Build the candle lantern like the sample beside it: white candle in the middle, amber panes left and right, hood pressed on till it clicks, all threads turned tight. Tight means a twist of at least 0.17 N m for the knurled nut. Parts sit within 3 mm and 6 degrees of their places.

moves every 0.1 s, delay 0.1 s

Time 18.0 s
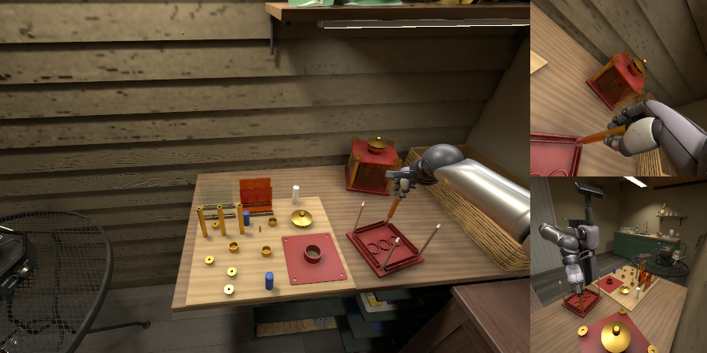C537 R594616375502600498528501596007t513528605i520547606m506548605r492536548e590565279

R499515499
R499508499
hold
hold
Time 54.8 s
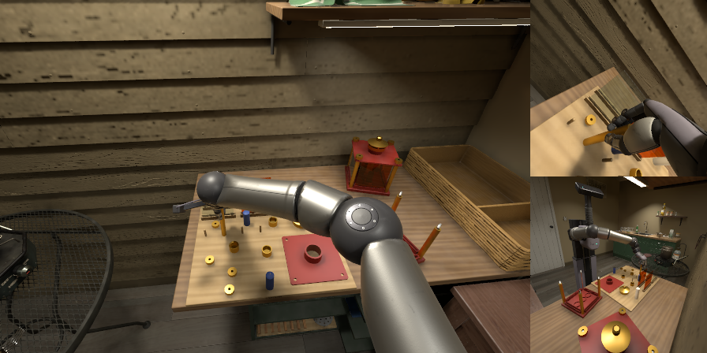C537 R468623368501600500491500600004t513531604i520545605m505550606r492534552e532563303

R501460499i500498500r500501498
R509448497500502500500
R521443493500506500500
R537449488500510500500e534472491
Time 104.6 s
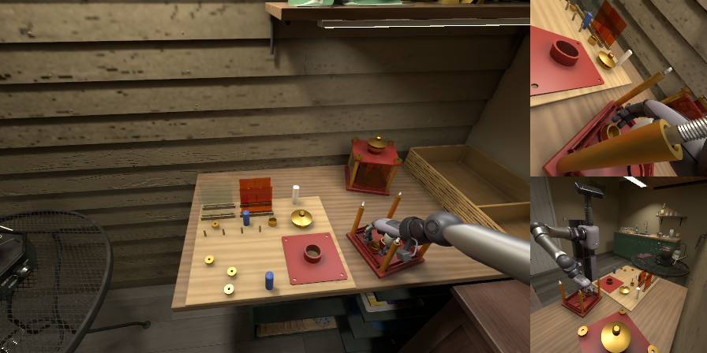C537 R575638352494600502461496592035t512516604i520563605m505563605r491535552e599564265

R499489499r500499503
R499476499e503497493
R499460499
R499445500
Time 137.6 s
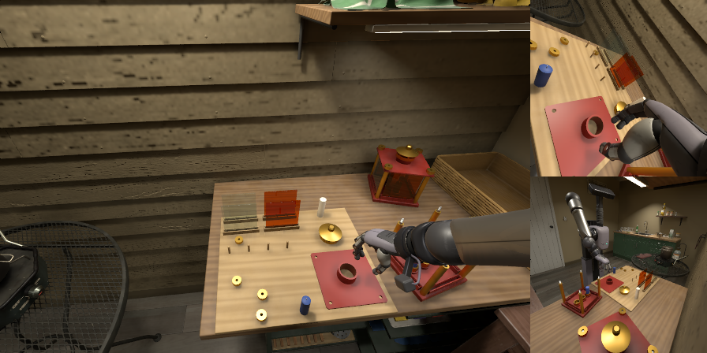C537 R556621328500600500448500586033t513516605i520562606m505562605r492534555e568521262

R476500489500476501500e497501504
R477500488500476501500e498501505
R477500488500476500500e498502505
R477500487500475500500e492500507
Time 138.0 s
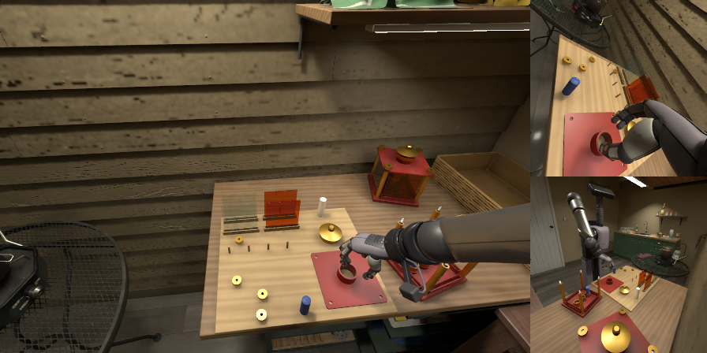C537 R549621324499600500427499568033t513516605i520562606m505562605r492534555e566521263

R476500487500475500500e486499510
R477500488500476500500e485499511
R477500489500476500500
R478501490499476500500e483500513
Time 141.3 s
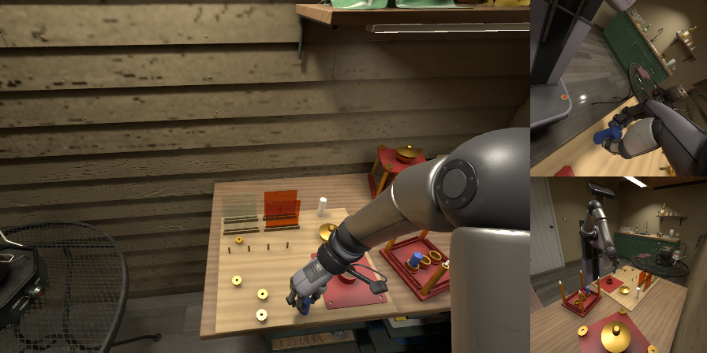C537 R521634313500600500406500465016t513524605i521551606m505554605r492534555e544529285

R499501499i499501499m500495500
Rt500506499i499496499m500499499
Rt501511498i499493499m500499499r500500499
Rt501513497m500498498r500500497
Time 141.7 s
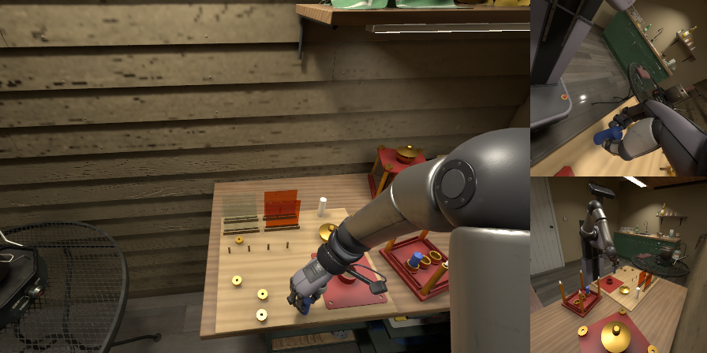C537 R521635313500600500406500465015t513524605i520550606m505551605r492534555e544529285

Ri499493498
Rt501512497m500495498
R500496500i499492497r500500498
R500490500500501500500t502512497r500500498
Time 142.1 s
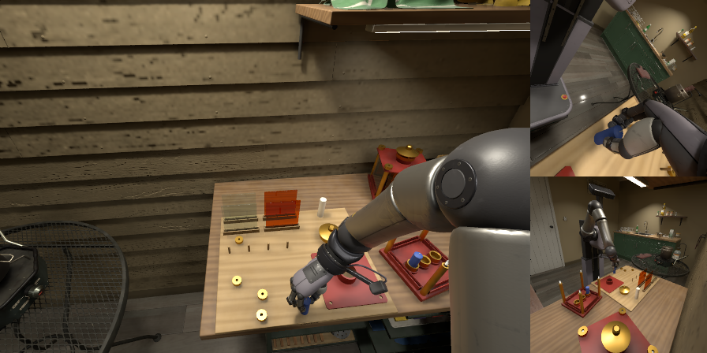C537 R521635313500600500406500465013t512525605i520550606m505552605r492534552e544529285

R508483503500503500500r500500498
R520477507500508500500t502513496r500500498e510488485
R536475513500514500500r500500498e518489484
R550477518500519500500r500501498e524492486
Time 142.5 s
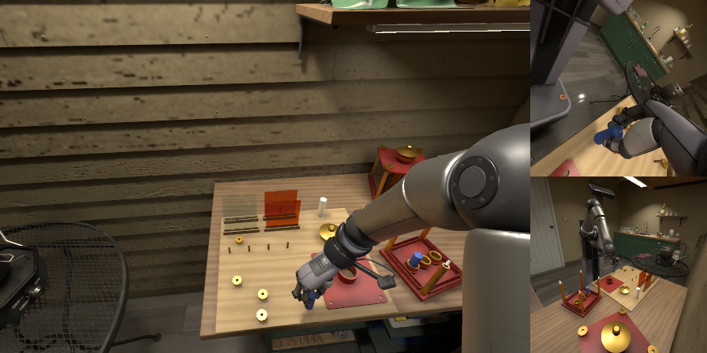C537 R525629314500600500405500470013t512525605i521549606m505552605r492534550e545526282

R558480520500521500500i498492497r500501498e525496489
R561481522500522499500e524499491
R561482522500523499500
R561482522500523499500r500501499
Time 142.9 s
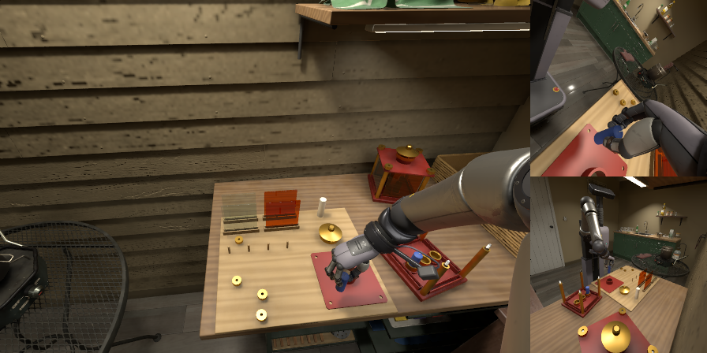C537 R547621322500600500400500497013t512525605i521549606m505552605r492535548e555525277

R561482522500523500500
R562482522500523500500e522508498
R562483522500523499500e523509499
R562483522500523499500
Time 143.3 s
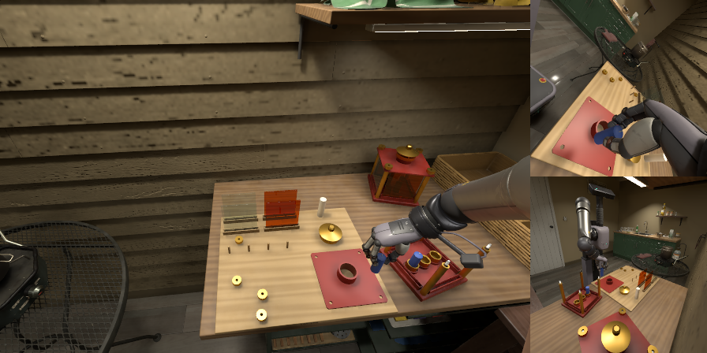C537 R565616328499600500402499521013t512525605i521549606m505552605r492536547e560526277

R562483522500523499500
R561483522500524499500
R562483522501524499500
R562483522501524499500e524523505
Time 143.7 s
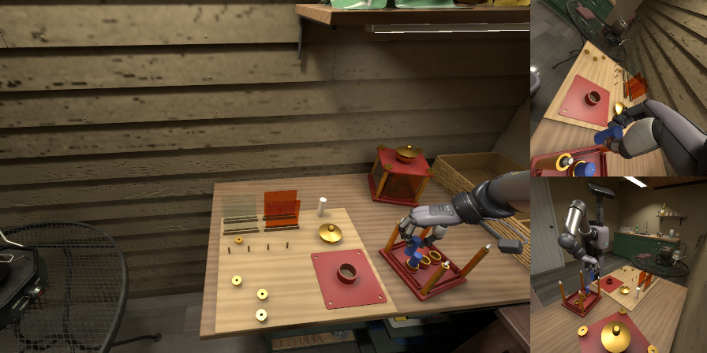C537 R587611336500600499411500546013t512525605i521549606m505552605r492536547e567531278

R560485520501522500500e525527505
R554486519500520500500e524529505
R544490515500516500500t503513497i498491497
R529495510500511499500
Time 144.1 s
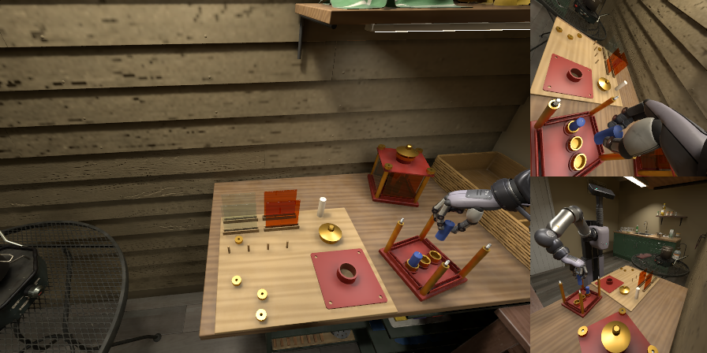C537 R606606343499600500426500567013t512525605i521549606m505552605r492536547e575539280

R516499505501507499500
R506501502
R501501501
R499501500
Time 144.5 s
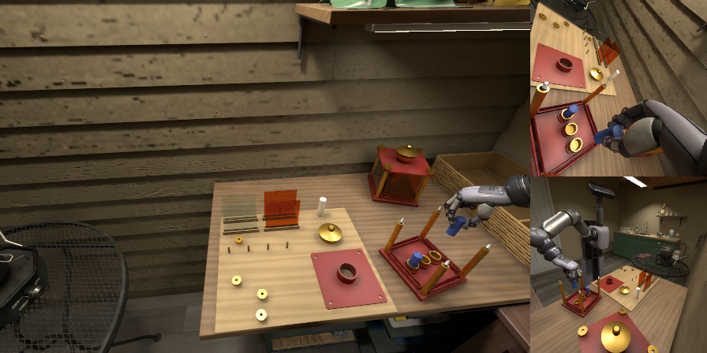C537 R613606345500600500432500573012t513525605i521549606m505552605r492536547e578545281

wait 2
R499499499
hold
R499499499
R498502498498500500500
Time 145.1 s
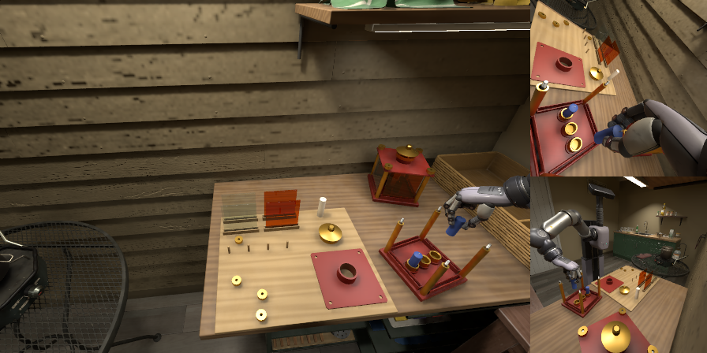C537 R613606345500600500431500573012t513525605i521549606m505552605r492536547e578545281

R498507498497500499500
R498518498497500499500
R498530499
R498540499499500500500
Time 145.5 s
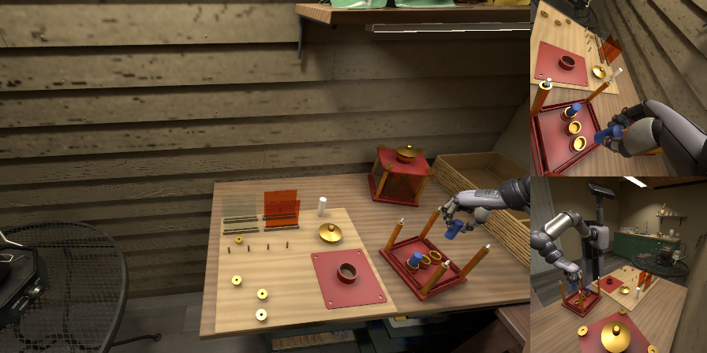C537 R612610345501600498431502573012t513525605i521549606m505552605r492536547e578546282

R499543499
R499535499
R499524499
R499513499
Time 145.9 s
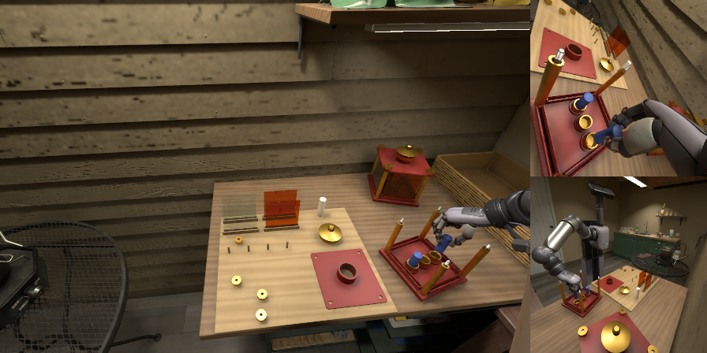C537 R612624344501600497431503573012t513525605i521549606m505552605r492536547e579552285

R499507499
hold
R499500499
hold
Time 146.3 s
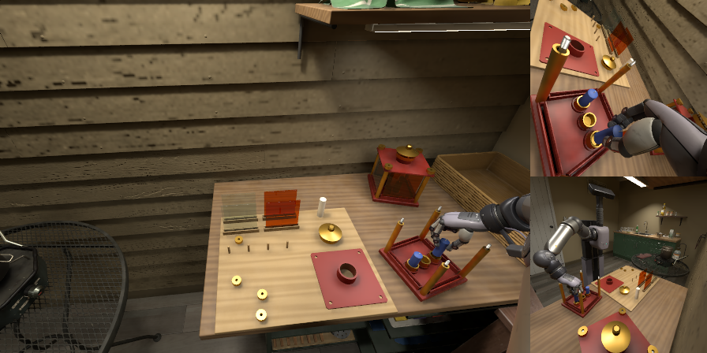C537 R612626344501600497431503573012t513525605i521549606m505552605r492536547e580553285

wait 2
R499500499
R499502500
R499504500
R499505500
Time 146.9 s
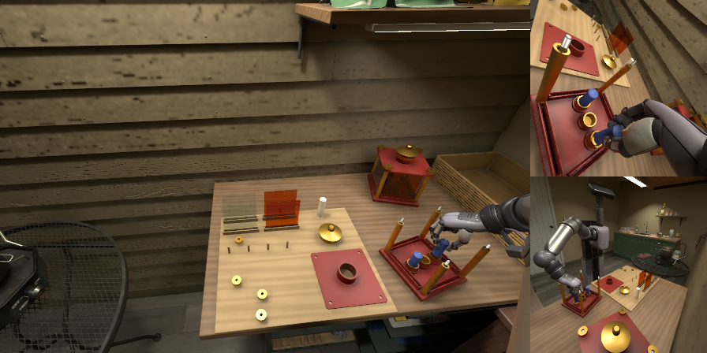C537 R612626345501600497431503573012t513525605i521549606m505552605r492536547e580554285

R499505499
R499506499
R499506499
R499506499
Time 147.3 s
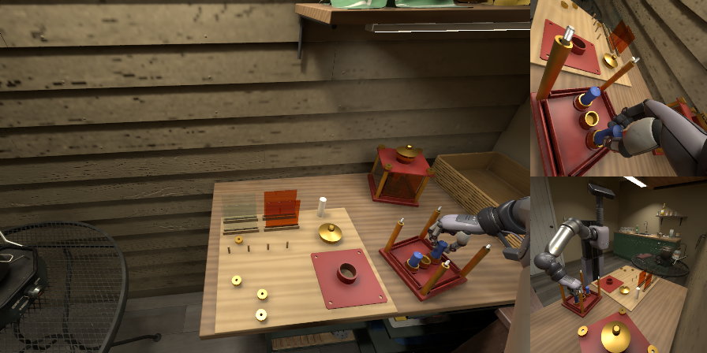C537 R612629345501600497432503573012t513525605i521549606m505552605r492536547e580555286

R499506499
R499506499e504504499
R499505499e504504499
Re503502498
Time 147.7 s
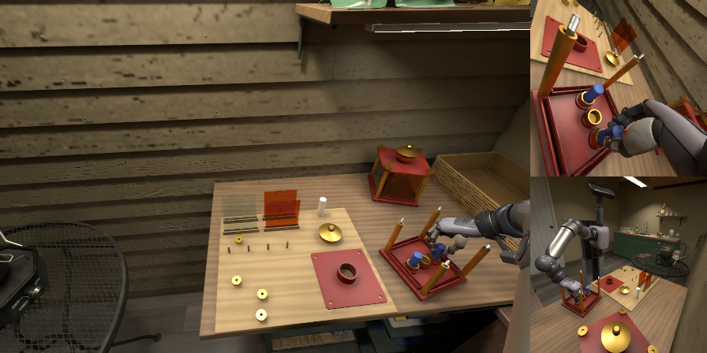C537 R612632344501600497431503573012t513525605i521549606m505552605r492536547e581556285

hold
hold
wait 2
R499500500500499500500t501509498i498493498m500497499
Rt500503500i499498500m500499500
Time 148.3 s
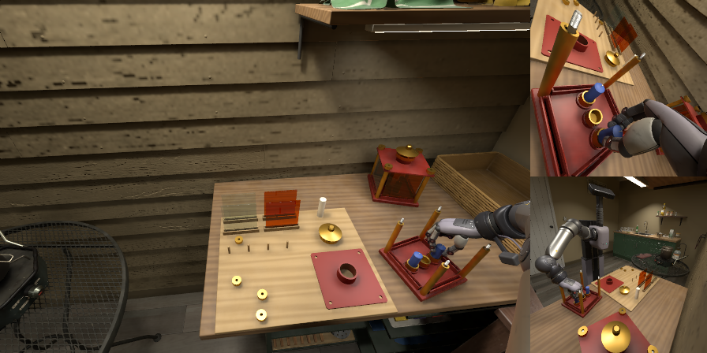C537 R612632344501600497432503573012t513525605i521549606m505552605r492536547e581557285

R499499500t500499500i500501500m500501500
R499499499t500498500i500502500m500503500
R499499499500501500500t500497500i500504500m500504500
Rt500496500i500505500m500505500
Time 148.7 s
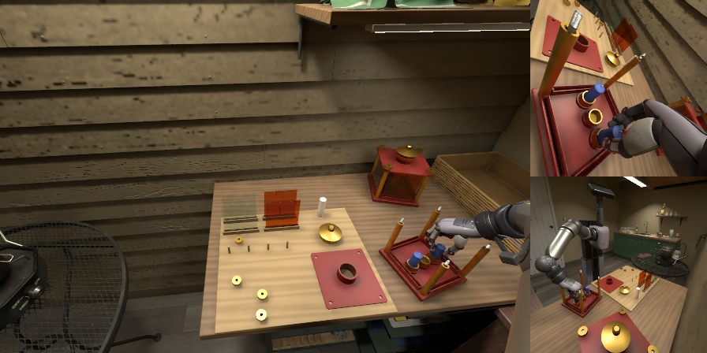C537 R612632345501600497431503572017t513523605i521551606m505553605r492536547e581557285

Rt500495499i500510499m500506500r500499504
Ri499507499
Rt500498499r500499504
Rr500499505
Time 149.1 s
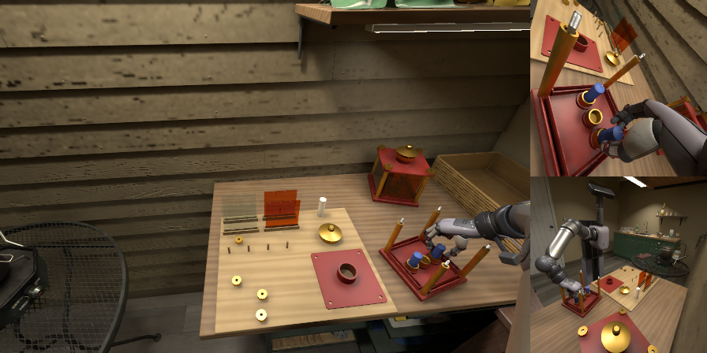C537 R612632344500600497432503573029t513518605i520560605m505560605r492535551e581556285

R499497500
R499493499r500499503
R499485499
R499475499r500500501
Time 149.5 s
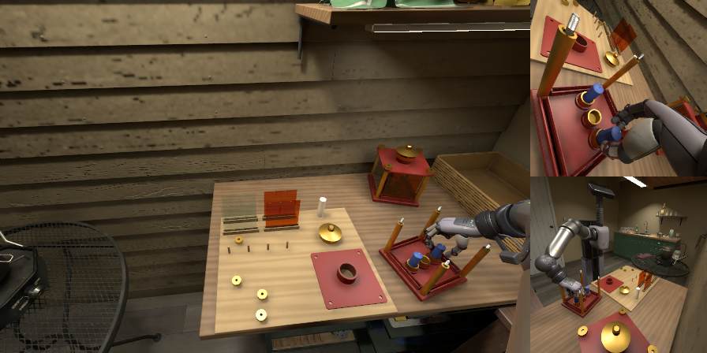C537 R612630344500600497432503573029t513518604i520560605m505560605r492534555e581555285

R499467499
R499463500
R499467499
R499474499
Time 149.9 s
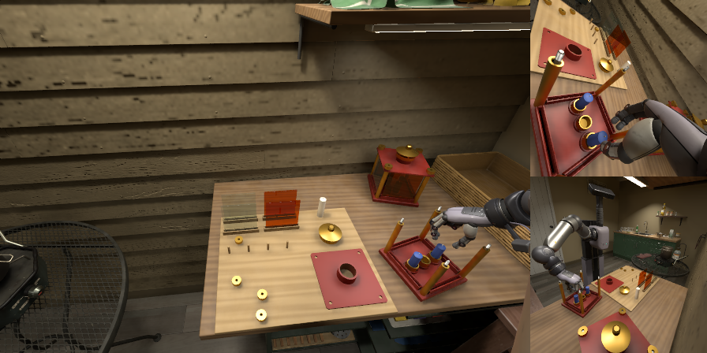C537 R612619345501600497432502573029t513518604i520560605m505560605r492534555e579550284

R499484499
R499491500
hold
hold
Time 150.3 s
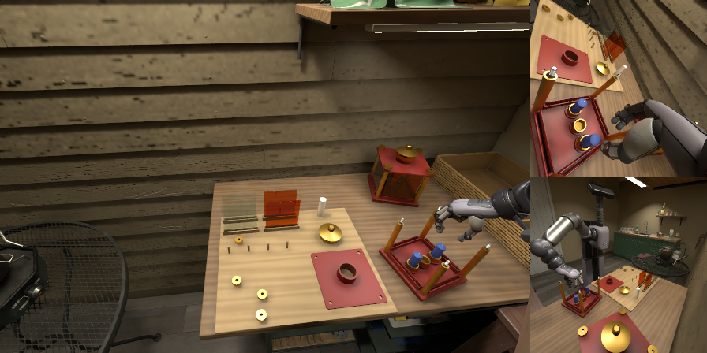C537 R612615345501600497432503573029t513518604i520560605m505560605r492534555e578548283

hold
R499499499500507500500
R499499499500514500500
R499499499500514499500
Re499492496
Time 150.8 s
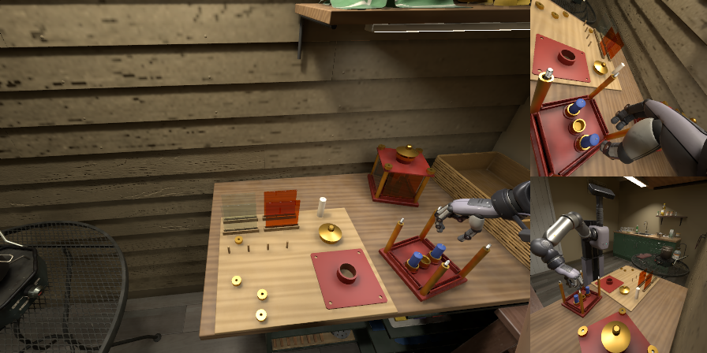C537 R612615344500600497438503579029t513518604i520560605m505560605r492534555e577545283

hold
hold
hold
hold
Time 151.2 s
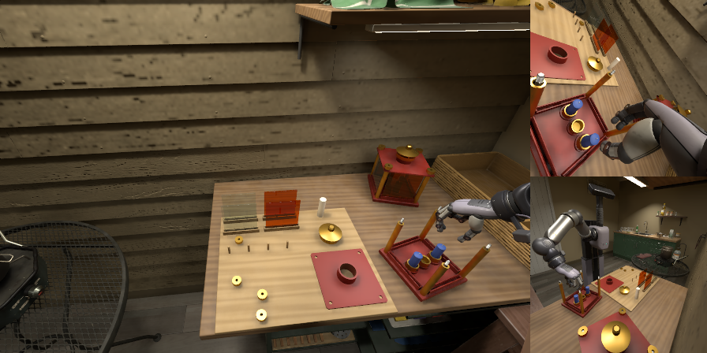C537 R612615345501600497442503582029t513518604i520560605m505560605r492534555e577544282

R497493500
R495487501t500498500i500502500m500502500
R485481508500501500500
R474478515
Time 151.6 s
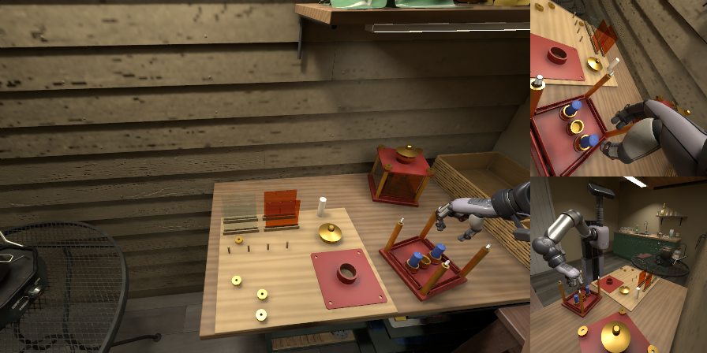C537 R611613345501600497442503582031t513517604i520561605m505561605r492534555e575543282

R460479523501503500500
R451482529501503500500
R446486532501504500500
R444489533501504501500e469492510
